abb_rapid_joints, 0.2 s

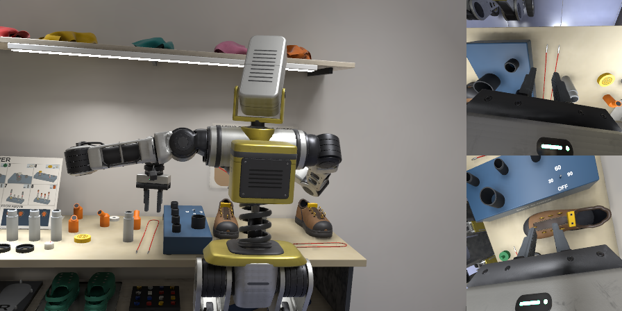R joints 57 14 -48 91 66 -96 -28, 469 11 194, 3 42 -91, 100 -5 1, 32. L joints -17 79 10 141 77 -94 -144, 260 313 157, 0 0 -100, 21 98 0, 32. Torso joints 455. Base. Camera -1256 241 554, 98 -13 -13, -12 -99 6
T_ROB_R: MoveAbsJ [56.8,14.1,-48.2,91.0,66.4,-96.1,-28.3], vmax, fine, tool0;
T_ROB_R: g_MoveTo 32.2;
T_ROB_L: MoveAbsJ [-16.5,78.6,9.6,141.2,77.4,-94.1,-144.2], vmax, fine, tool0;
T_ROB_L: g_MoveTo 32.2;
Set_torso [454.8];
Set_base [0.0,0.0,0.0];

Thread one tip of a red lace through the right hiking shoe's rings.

T_ROB_R: MoveAbsJ [56.7,14.2,-48.1,91.2,66.4,-96.0,-28.3], vmax, fine, tool0;
T_ROB_L: MoveAbsJ [-15.8,79.0,8.7,141.3,77.5,-93.8,-143.9], vmax, fine, tool0;
Set_base [3.0,-0.1,1.2];
